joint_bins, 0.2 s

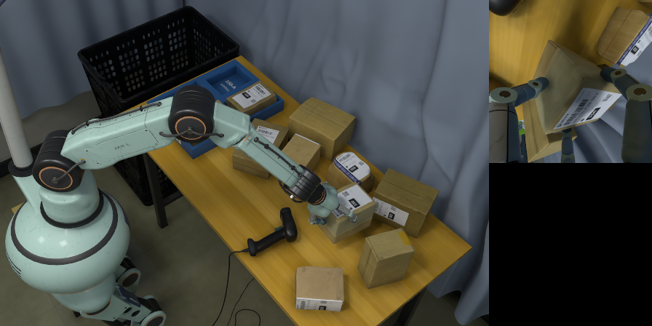R joints 39 54 78 54 24 -77, 587 -396 158, 53 -6 -85, 84 -10 53, 95, tips 0 -45 147, 56 24 147, -56 23 147. Torso joints 306. Base. Camera -182 -999 1467, 39 53 -76, 80 -60 -1

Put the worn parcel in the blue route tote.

127 124 130 125 129 131 143 128 128 128 128 128 128 128 128 128 128 128 128 128
